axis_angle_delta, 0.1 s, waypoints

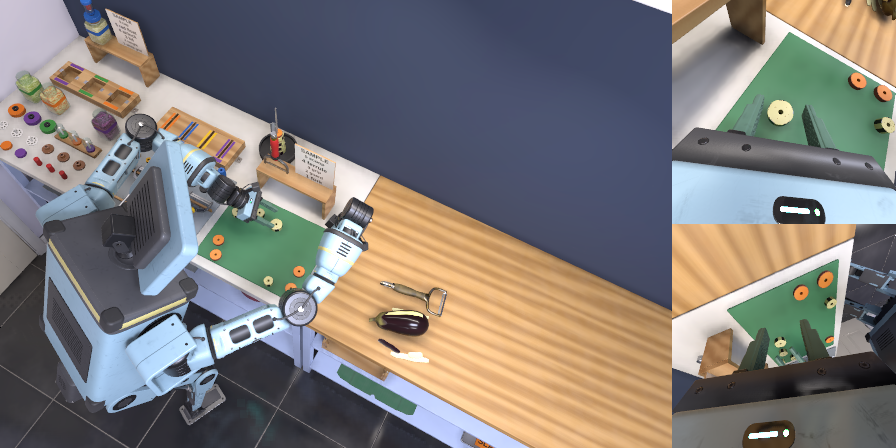R 611 -204 181, -26 26 -93, -94 -30 18, 44. L 558 29 68, 51 -57 -64, -74 -67 1, 54. Base. Camera 100 -737 1612, 35 34 -87, 77 -64 5

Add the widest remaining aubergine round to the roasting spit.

right position: 0.0 0.0 0.1; rotation: -0.23 0.54 0.81 0.1
left position: 0.4 -0.5 -1.6; rotation: 0.59 0.10 0.80 0.8
base: 0.0 0.0 0.0
